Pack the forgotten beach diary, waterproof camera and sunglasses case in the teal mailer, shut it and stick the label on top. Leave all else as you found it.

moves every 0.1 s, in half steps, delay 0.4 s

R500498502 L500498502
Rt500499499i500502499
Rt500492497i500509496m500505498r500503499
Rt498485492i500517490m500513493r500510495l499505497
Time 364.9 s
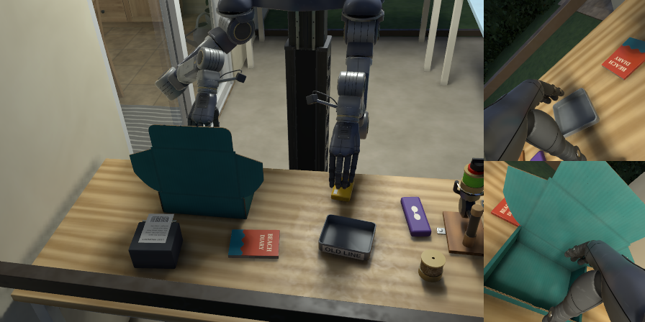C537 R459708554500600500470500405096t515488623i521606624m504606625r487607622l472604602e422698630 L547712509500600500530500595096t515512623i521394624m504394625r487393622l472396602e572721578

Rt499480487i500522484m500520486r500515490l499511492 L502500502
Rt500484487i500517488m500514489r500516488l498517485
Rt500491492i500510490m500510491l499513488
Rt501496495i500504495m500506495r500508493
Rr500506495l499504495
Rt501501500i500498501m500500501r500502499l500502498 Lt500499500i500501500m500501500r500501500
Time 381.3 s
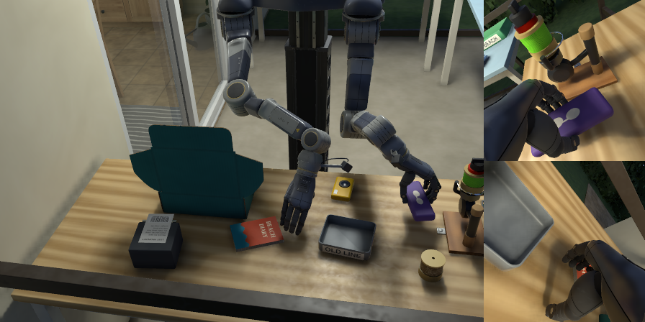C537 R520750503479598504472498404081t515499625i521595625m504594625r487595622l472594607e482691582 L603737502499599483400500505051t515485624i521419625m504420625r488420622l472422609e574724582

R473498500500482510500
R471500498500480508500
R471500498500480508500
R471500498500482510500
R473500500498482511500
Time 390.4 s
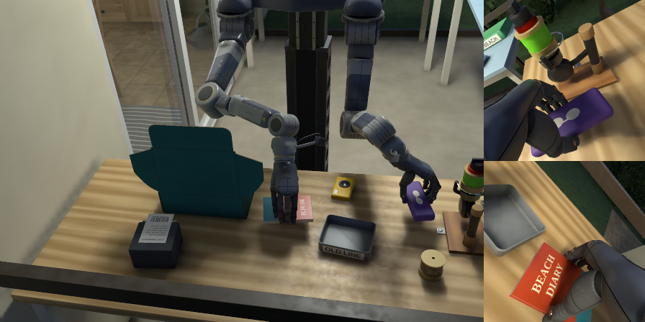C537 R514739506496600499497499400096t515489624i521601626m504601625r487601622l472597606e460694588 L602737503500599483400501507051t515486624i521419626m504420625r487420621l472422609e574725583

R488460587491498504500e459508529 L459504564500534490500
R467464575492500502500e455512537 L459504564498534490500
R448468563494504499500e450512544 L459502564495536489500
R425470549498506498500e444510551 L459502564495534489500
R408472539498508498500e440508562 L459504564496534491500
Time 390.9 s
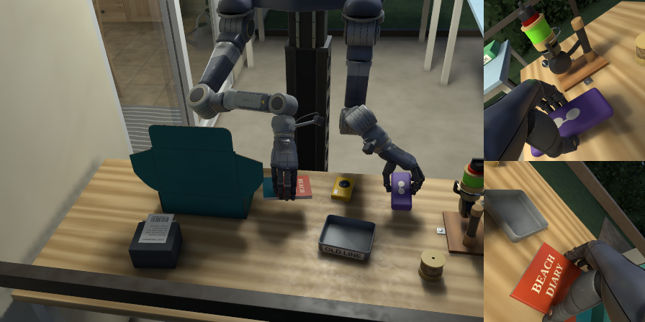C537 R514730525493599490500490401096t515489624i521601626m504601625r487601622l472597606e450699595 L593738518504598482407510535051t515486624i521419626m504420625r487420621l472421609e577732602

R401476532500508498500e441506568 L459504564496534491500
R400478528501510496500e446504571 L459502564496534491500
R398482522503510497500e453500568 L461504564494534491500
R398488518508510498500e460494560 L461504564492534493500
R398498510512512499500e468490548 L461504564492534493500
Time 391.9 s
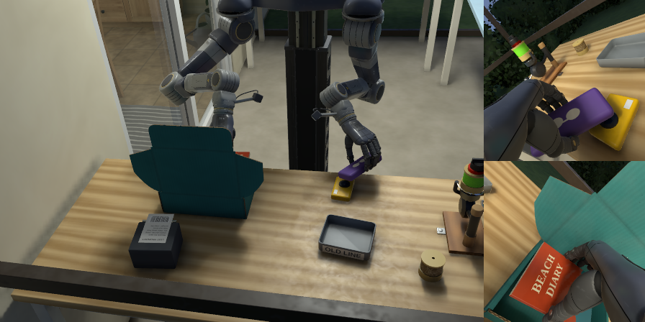C537 R465721542496600495483494402096t515489624i521601626m504601625r487601622l472597606e424700627 L570740552505595468451530582051t515486624i521420626m504420625r487420621l472421609e603726648

R494574501e516532525 L449472493509532504500
R500576500e520532524 L448466479511532506500
R500572502e519530522 L447458463513530505500
R500564502e516524519 L444450449517528504500
R500546500 L442448441519528504500
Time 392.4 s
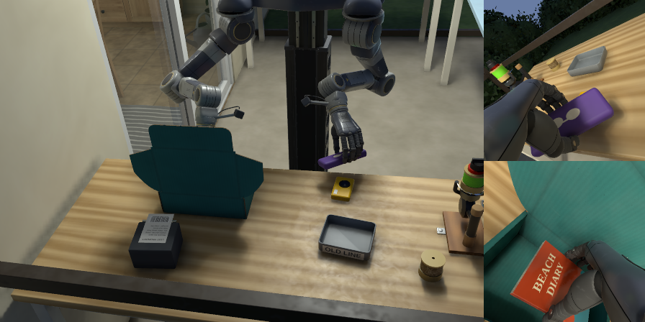C537 R455737542497600501479500402096t515491624i521603625m504602626r488600621l472597606e426705634 L556735557494595469479529594051t515486624i521420626m504420625r487420621l472421609e607725647

R502528500t499516503i500492502l500501500 L443448437521528504500
R502512502t500506502i500497501m500498500r500499500 L445448438521528502500
Rt500499500i500501500m500501500r500500501 L446448442519526502500
Rt500499499i500502499m500502500r500502500l500501499 L460458456513518501500
Rt500498500i500504499m500504500r500503500l500502499 L476472473508512500500t500482497r500502500l501501500
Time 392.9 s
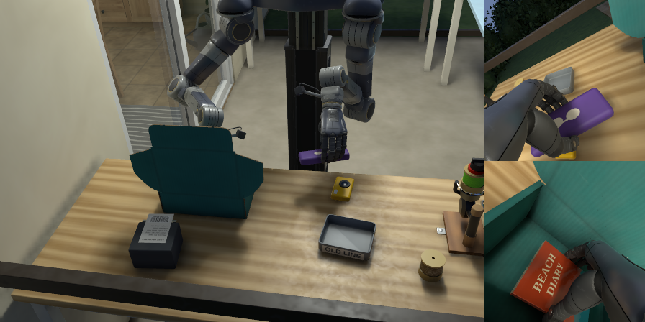C537 R455752542497600501479500402096t515491624i521602625m504602626r488601621l472597606e430711639 L540722543484598489505511599051t515486624i521420626m504420625r487420621l472421609e581734615

Rt500497499i500506498m500505499r500504500l500503499 L487484488
Rt500495498i500511495m500505498r500508498l500509495
Ri500506496m500504498l500506496
Ri500502499l500505497
Ri500501499
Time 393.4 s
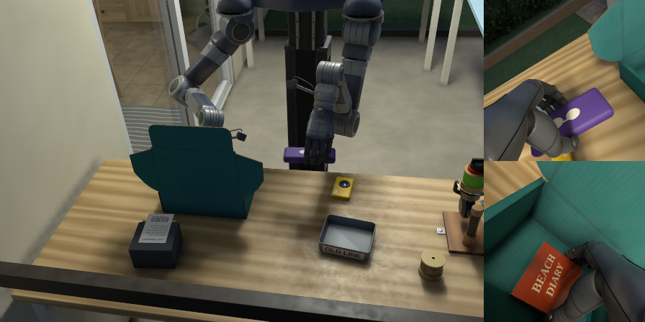C537 R455752542497600501479500402096t515487623i521605624m504606626r488604621l472600605e430712639 L531713533484599504521499598051t515486624i521420626m504420625r487420621l473421609e567728592

hold
Rl500503498 L502500502
R502500500 L504500501
hold
hold
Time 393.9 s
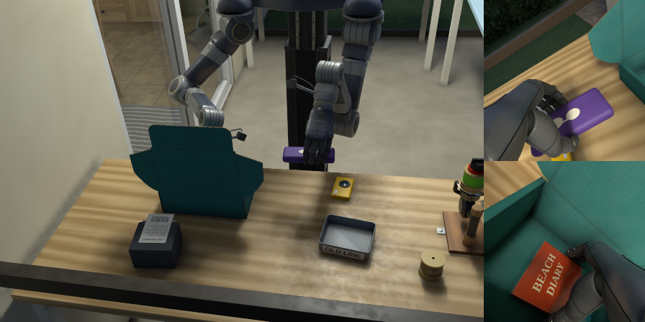C537 R455752542497600501479500402096t515484621i521607624m504610624r488610620l472606601e430711639 L531713533483599504521500598051t515486624i521420626m504420625r487420621l473421609e567728593

R500498502
Lt501482497l499501500
R500494502 L497498503498500502500
R500482502 L487498505495502505500
R502464502 L469500509490506508500
R502442502 L445500512485508516500
R502424502e477468478 L429500514482510520500
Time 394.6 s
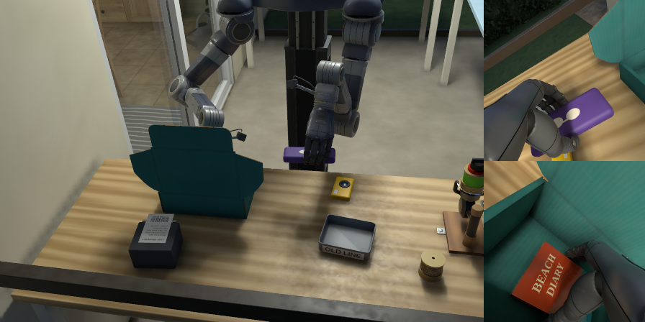C537 R455752542497600501479500402096t515483621i521606624m504610624r488610620l472608600e430711639 L531713533483599503521500598051t515486624i521419626m504420625r487420621l472421609e567728593

R500416502e474462473 L421500513482512520500
R498416502e478464474 L415500513487512517500
R497418503498498500500e480466482 L408500512495514513500
R484426510494494499500t500504502i500499500m500499500r500496502l500496502e480472504 L404500509500514508500
R462444521487488497500t500506502i500497501m500498500e481490545 L402502509507510503500
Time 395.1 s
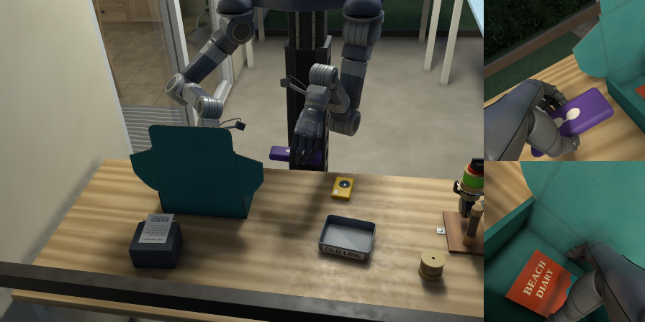C537 R455738542497600501479500402096t515483621i521606624m504610624r488611620l472608600e425705634 L517713535471595493527515595051t516486624i521419626m504420625r487420621l472421609e569731601

R439460532481484496500t500502501i500501500m500498501r500499501 L400506510510506498500
R423470540476480495500t500503501i500502499m500499500r500499501 L400510512511500494500
R414478539474478493500t500508502i500499500m500498500 L400514512510492490500
R412484536472480494500t500501500i500503499m500498501 L401520514509486484500
R410490530471484496500e527522576 L405526515506482482500
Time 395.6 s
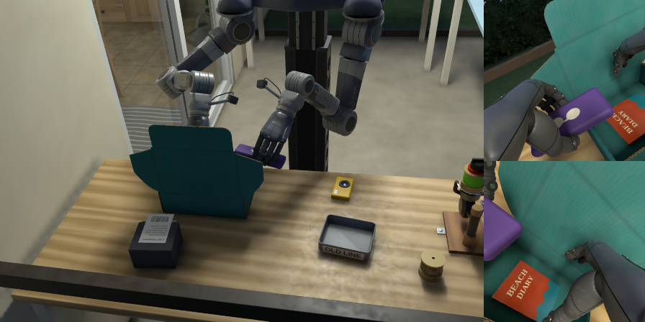C537 R449719545498600493485493401096t515488623i521602626m504609624r488607621l472604602e421701642 L490714538463593497536518592051t516486624i521419626m504420625r487420621l472421609e560727596

R407494525469488499500 L415530515506482482500t499482497i499509499l501501500
R404500519467492501500 L431538511507486484500
R403506515468496503500t500499500 L453550508504490491500
R404508511468500505500 L473562506501494496500
R411508507468502505500e521520493 L490570502500496498500
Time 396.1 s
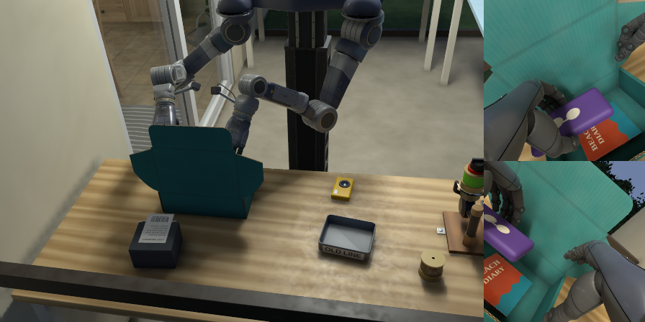C537 R424714553506595468502468405096t515489623i521605625m504606625r488607622l472604602e427708665 L462721541476597502527505596051t516486624i521419626m504420625r487420621l472421609e541715591

R426508506472502504500 L500572502
R450506505482502502500 L504568501
R474502502490500502500 L504556501
L504538499
R502498502 L502520500t500489499i500505500m500503500l500501500
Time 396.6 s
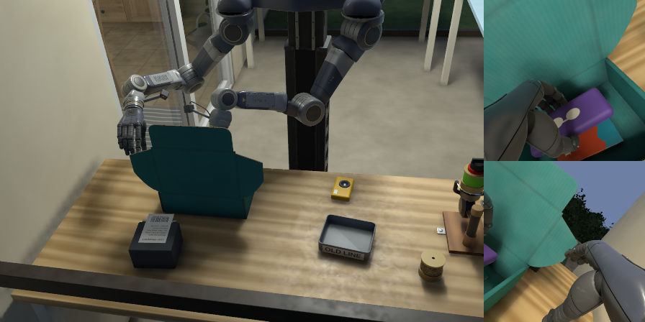C537 R398715555505581441504441419096t515488623i521606624m504606625r488607622l472604602e434714665 L452737543483599503520500598051t515486624i520419626m504420625r487420621l472421609e538713593

L502506502t500498500i500501500m500501500r500501500l500501500
Lt500501500i500499500m500499500r500499500l500499500
Lt500502500i500497500m500497500r500497500l500497500
Lt500503500i500496500m500496500r500495500l500495500
Lt500507500i500494500m500494500r500493500l500492500
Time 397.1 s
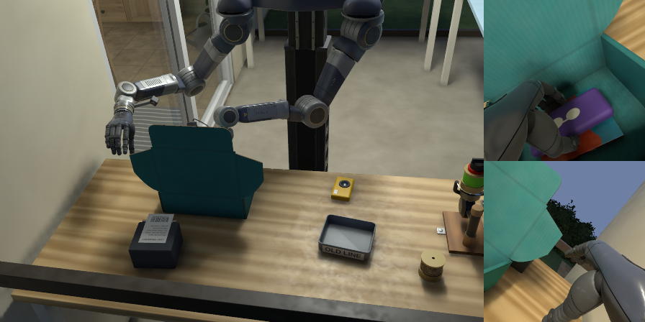C537 R392716555504577436504436423096t515488623i521606624m504606625r488607622l472604602e434715664 L453749543483598503520500598052t515486624i520419626m504419625r487420621l472421609e540715594

R502498502 Lt500508500i500495500m500494500r500493500l501493500
hold
Lt500502500
Ll500498500
Ll499498499
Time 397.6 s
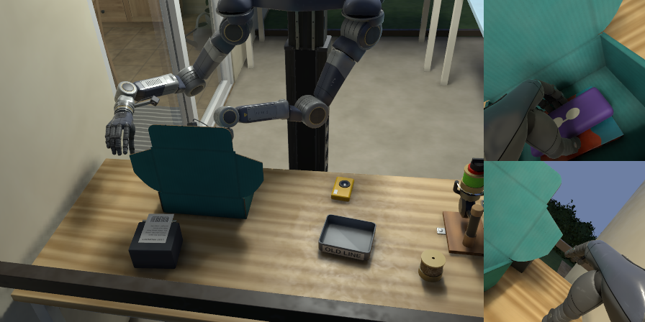C537 R392716555504577436504436423096t515488623i521606624m504606625r488607622l472604602e434715664 L453749543483598503520500598061t515490624i520414626m504415625r487415622l472415609e540715594

Ll499498499
hold
hold
hold
hold
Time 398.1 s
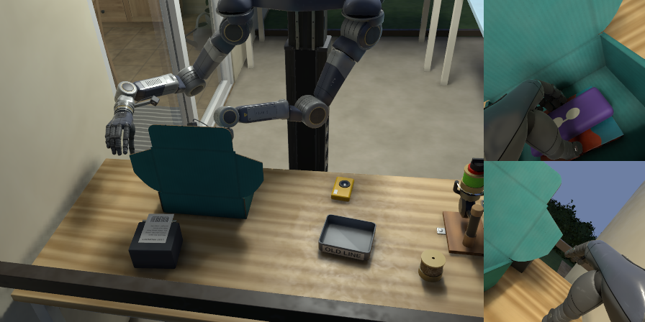C537 R392716555504577436504436423096t515488623i521606624m504606625r488607622l472604602e434715664 L453749543483598503520500598070t515496624i521411626m504411625r487411621l473412609e540715594

hold
R504498501
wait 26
L502498502
L502488502
L502472502
L502448500
L502428500
L502418502
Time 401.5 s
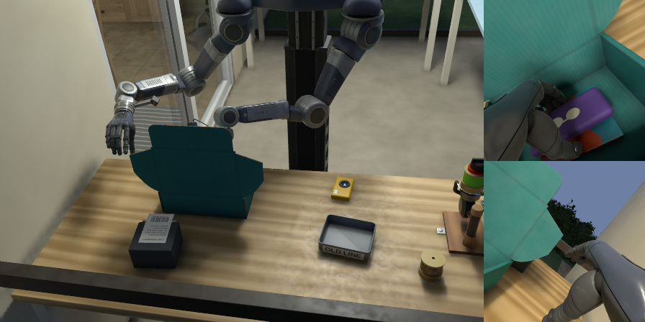C537 R392716555504577436504436423096t515488623i521606624m504606625r488607622l472604602e434715664 L453748543483598503520500598070t515496624i521411626m504411625r487411621l473412609e540715594

L504416501t500504500i500495500m500495500r500495500l499493498
L516426500500502498500t500513500i500487500m500487500r500489500l499488495
L533440501497504497500t500516499i501484499m500484500r500487500l500489495
L560460501495508495500
L584480502492510493500r500493500l500493497
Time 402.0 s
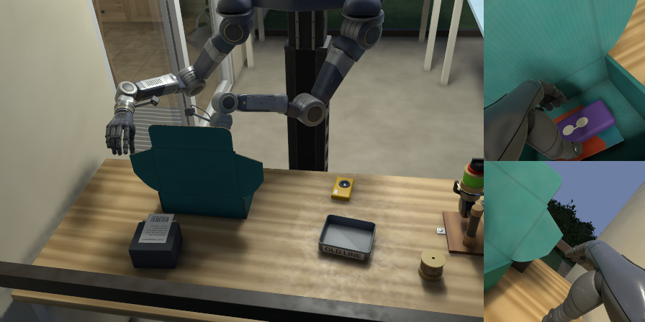C537 R392716555504577436504436423096t515488623i521606624m504606625r488607622l472604602e434715664 L453731543483598503520500598070t515496624i521411626m504411625r487410622l473412609e536710591

L598498501492508493500l499494497
L602508498494506493500l499494497
L602516498499504494500l499495497
L600522497499504496500
L602526496502502498500l499498499
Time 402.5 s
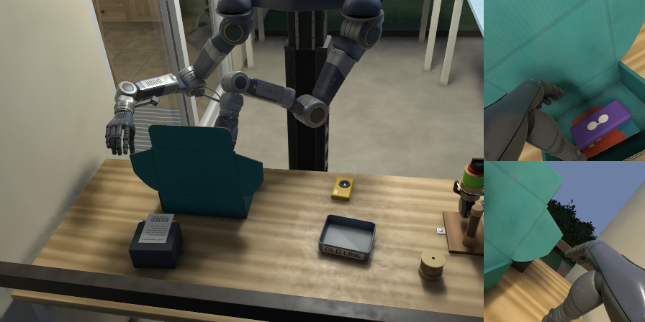C537 R392716555504577436504436423096t515488623i521606624m504606625r488607622l472604602e434715664 L468719543487599499526504596096t515512623i521395624m504394625r487394622l473401605e544717591

L602526496502500498500
L600526497501500496500
L600526497
L599526495502502498500
L599526495502502498500
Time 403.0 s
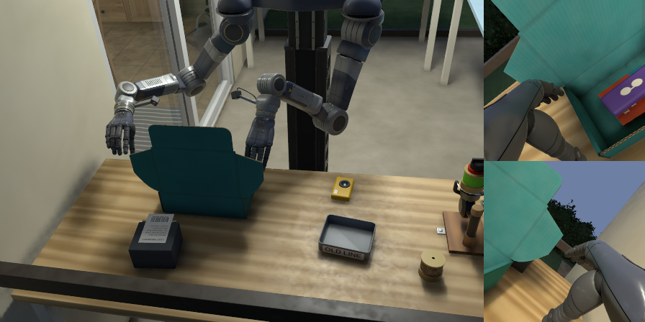C537 R392716555504577436504436423096t515488623i521606624m504606625r488607622l472604602e434715664 L493724542490599498530505595096t515512623i521394624m504394625r487393622l473398603e558726596

L600526497502500498500
L600526497502500498500
L600526497501502496500
L598526497501502496500
L593526496501502496500
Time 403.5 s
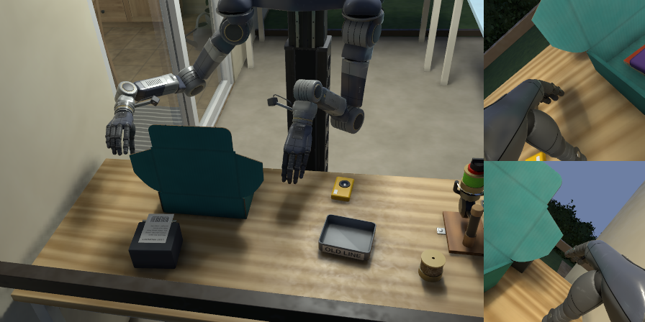C537 R392716555504577436504436423096t515488623i521606624m504606625r488607622l472604602e434715664 L523732540492600499531503595096t515512623i521394624m504394625r487393622l472396602e577733609

L583524496501502494500
L561516497500502492500
L536508498498502492500
L516504500
hold
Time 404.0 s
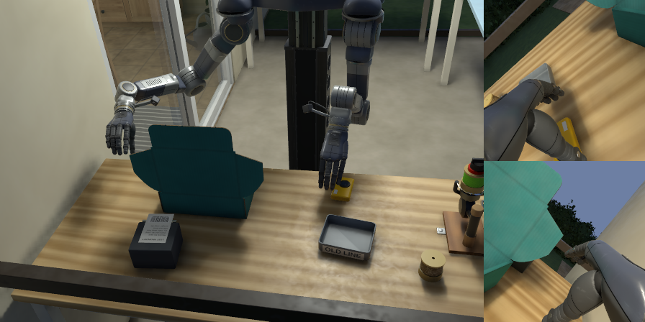C537 R393716555504577436504436423096t515488623i521606624m504606625r488607622l472604602e434715664 L550740539496600501532501595096t515512623i522394624m504394625r487393622l472396602e583734621

L500500502
hold
hold
hold
hold
hold
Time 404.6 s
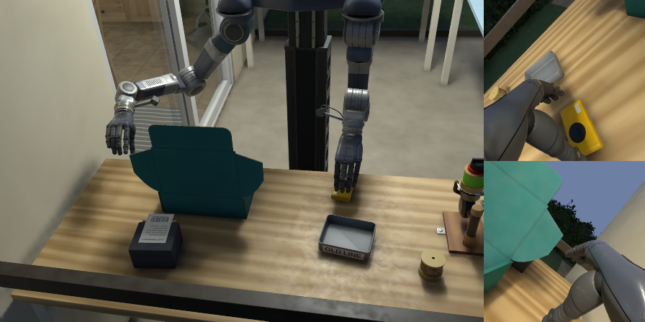C537 R392716555504577436504436423096t515488623i521606624m504606625r488607622l472604602e434715664 L557741538500600500533500594096t515512623i522394624m504394625r487393622l472396602e584734623

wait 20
Lt500501500i500498500
Lt500507497i500492496m500495497r500498499
Lt500515492i500484491m500487493r500491495l500495497
Lt502520487i499482487m500482488r501487492l500491494
Lt500516487i500484487m500483487r500480486l498484486
Lt498510491m500488489r500486489l498484485
Lt498504496r500491492
Lt499501498m500497498r500496496l499495494
Lt501500499
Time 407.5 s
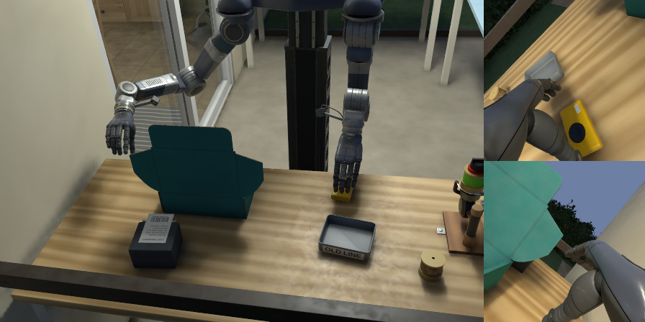C537 R392716555504577436504436423096t515488623i521606624m504606625r488607622l472604602e434715664 L557741538500600500533500594096t516530613i521377613m504379616r488382615l472389598e584734623

hold
L500504502t500496505i500506505m500506505r500507506l501504505
L502514502t500488510i500512510m500512510r500512510l503509510
L503526503i500512510m500512510r500513510l502509510
L503540503t500490506i500505504m500505504r500506504l501504505
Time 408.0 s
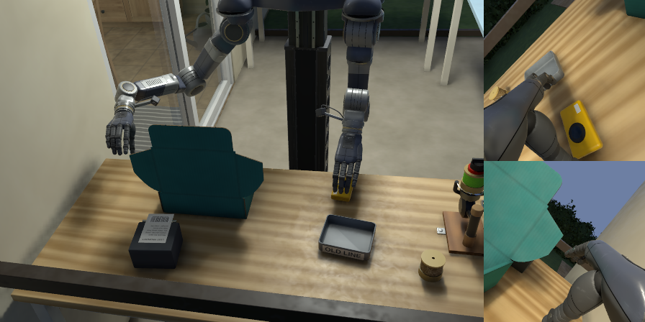C537 R392716555504577436504436423096t515488623i521606624m504606625r488607622l472604602e434715664 L557741538500600500533500594096t515536606i521370607m504369608r487369605l469375584e584734623

L503546503t500495503i500503501m500503501r500504503l500504504
L503536503t500502499i500503501
L501522504t500505497i500503502m500503502
L500510502t500501499
Lt500497502
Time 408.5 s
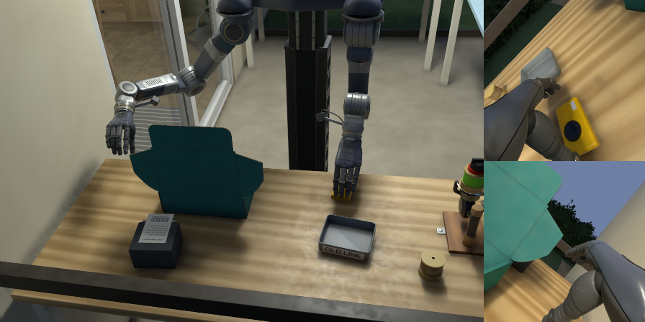C537 R392716555504577436504436423096t515488623i521606624m504606625r488607622l472604602e434715664 L557749539500600500533500594096t515523617i521382617m504381618r487382615l472385594e586734628

Lt500496503
Lt500495502i500504502m500502501r500507504l500506504
Lt500499500i500505503m500505503r500506503l500505504
Lt500489506i500511506m500512506r500513504l500510507
Li500510505m500512504r500512502l501509506
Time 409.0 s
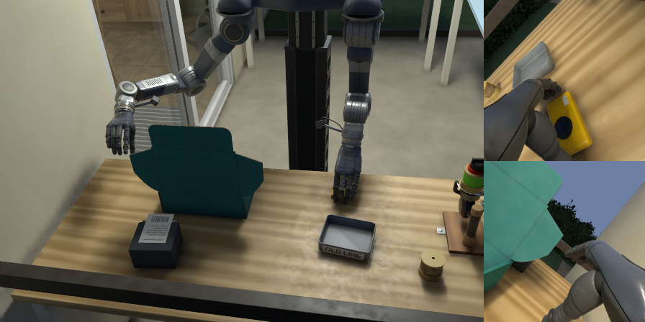C537 R392716555504577436504436423096t515488623i521606624m504606625r488607622l472604602e434715664 L557753539500600500533500594096t515523617i521385619m504384620r487384617l472387596e587733630

Li500512503m500511502l501511506
Lt500488502i500499499m500512500r500506501l501508504
Lt500501500m500506501r500501500l500502501
Lt500499500i500503501m500501500r500501500l500502501
Lt499492503i500510503m500502501r500502500
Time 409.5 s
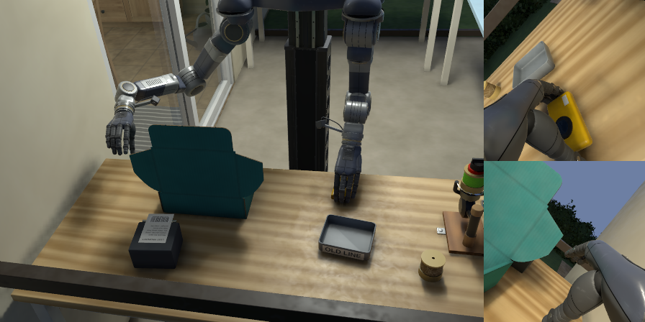C537 R392716555504577436504436423096t515488623i521606624m504606625r488607622l472604602e434715664 L557753539500600500533500594096t515514622i521394624m504395625r487397621l472397603e587733630

Lt500481504i499513503m500503500r500503501
L502496502t500480505i499510502m500505501
L502484500m500505500
L500468500
L500444500i500510502
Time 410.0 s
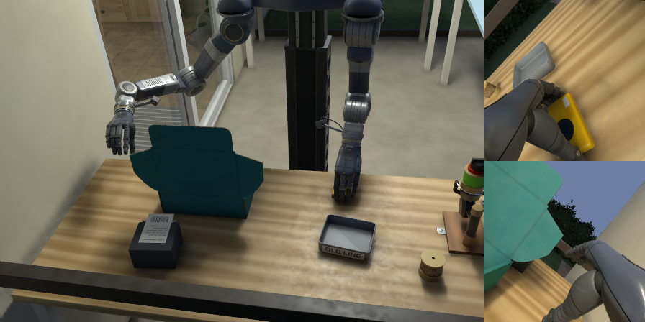C537 R392716555504577436504436423096t515488623i521606624m504606625r488607622l472604602e434715664 L557753539500600500533500594096t515513622i521400625m504400625r487400621l473405607e587733630

L500436502t499483503
L502446502
L502466500
L502484500500502500500
hold
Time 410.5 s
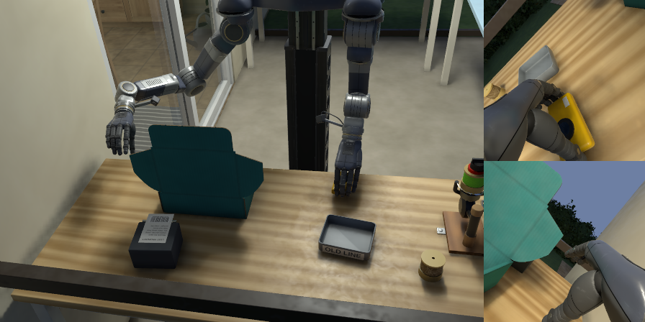C537 R393716555504577436504436423096t515488623i521606624m504606625r488607622l472604602e434715664 L557744539500600500533500594096t516511623i521400625m504400625r487400622l473405607e584734624

hold
hold
hold
hold
hold
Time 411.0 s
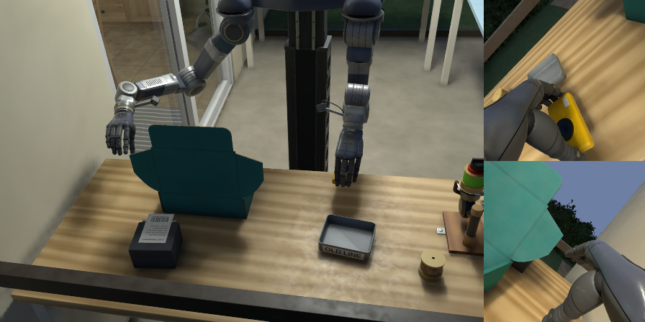C537 R392716555504577436504436423096t515488623i521606624m504606625r488607622l472604602e434715664 L557738539500600500534500594095t515510623i521400625m504400625r487400622l473405607e583734621

Lt498484503i500510502
hold
hold
hold
hold
hold
hold
hold
hold
hold
Lt501484503m501505500
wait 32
L488496503
L470492504500498500500
L446488506498496502500
L424484507498496502500
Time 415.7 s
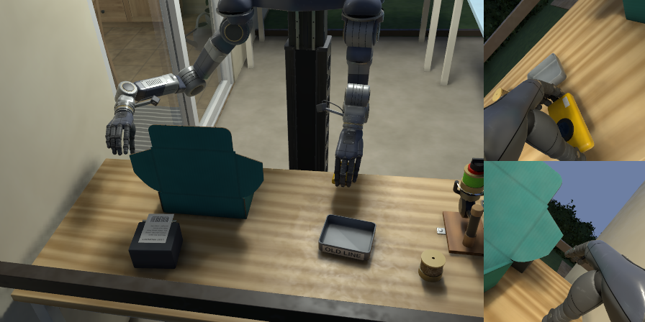C537 R392716555504577436504436423096t515488623i521606624m504606625r488607622l472604602e434715664 L557738539500600500534500594095t515510623i521400626m504400625r487400622l473405607e583734621

L408480508498496502500
L401478507498496502500
L397478508497496503500
L397478508498496502500
L397478508498496502500
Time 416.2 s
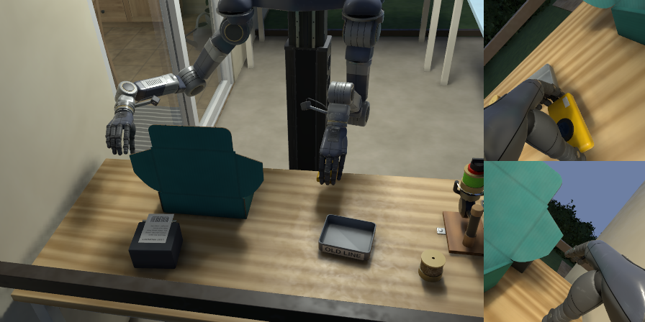C537 R393716555504577436504436423096t515488623i521606624m504606625r488607622l472604602e434715664 L540734540499600499531501595095t515510623i521400626m504400625r487400622l473405607e580734614

L397480508
L400480510
L399480508500498502500
L397480508
L399480508
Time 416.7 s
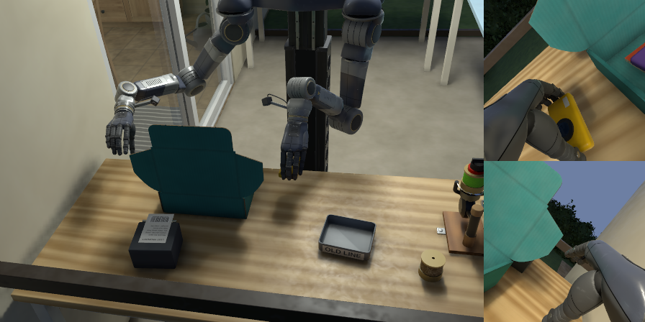C537 R392716555504577436504436423096t515488623i521606624m504606625r488607622l472604602e434715664 L514729542497600498528503596095t515510623i521400626m504400625r487400622l473405607e571732604

L399482506500498502500
L398486504
L398490500500496500500
L401496495502494498500
L413506495502494498500m499505501r501503500
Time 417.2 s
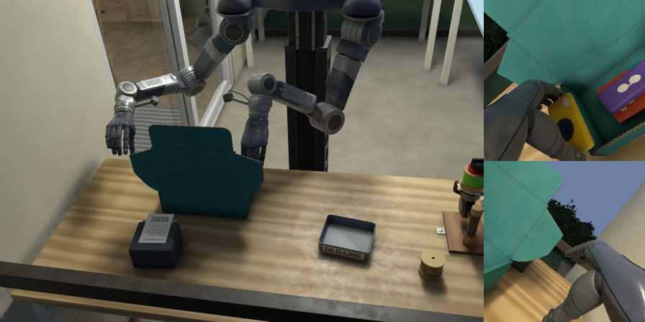C537 R392716555504577436504436423096t515488623i521606624m504606625r488607622l472604602e434715664 L485725543497600498526503596095t515510623i521400626m504400625r487400622l473405607e553723593

L429522495502496498500
L454542496
L479558496500498502500
L494566499
L500562500
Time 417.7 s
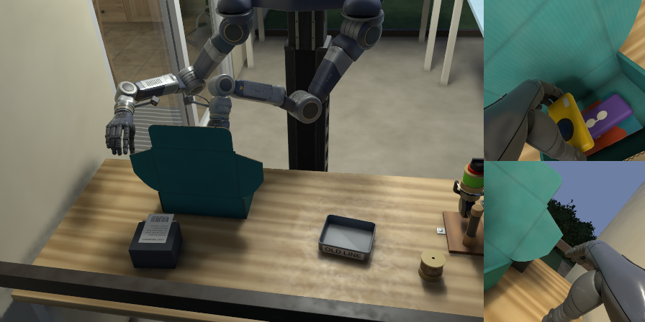C537 R392716555504577436504436423096t515488623i521606624m504606625r488607622l472604602e434715664 L458725543500600500522500598095t515510623i521400626m504400626r488401622l473405607e534708590

L504546501
L504526501t499488503i500507501m500504500
L502512502t500496501i500502500m500501500r500501500
Lt500501500i500499500m500499500r500499500l500499500
Lt500501500m500498500r500497500l500498499
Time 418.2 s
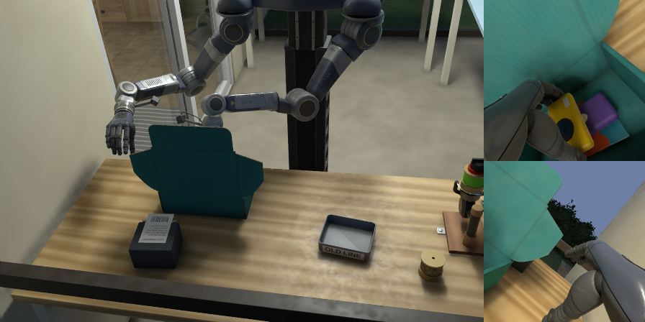C537 R392716555504577436504436423096t515488623i521606624m504606625r488607622l472604602e434715664 L453741542500600500521500598095t515510623i521400626m503401626r488401622l473405607e532707592

Lt500502499i500499500m500496500r500496500l500497498
Lt500502499i500496499m500495500r500495500l500495498
Lt500504498i500492497m500493499r500492498l499487492
Lt500503498m500495498l499489494
Lt500501499i500497498l499491495
Lt500499500r500499500l499494496
